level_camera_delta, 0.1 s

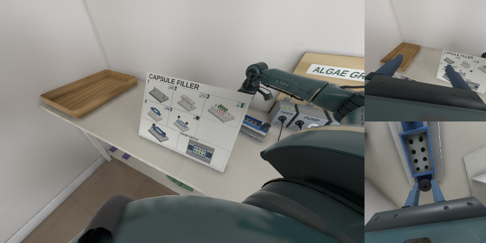R 298 397 488, 1 100 0, -66 0 -75, 30. L -325 -31 186, 5 35 94, 95 26 -15, 110. Base. Head -26 43. Camera 1329, 0 69 73, 100 0 0

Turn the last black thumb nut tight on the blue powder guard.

R501500499499446500514 L500500500
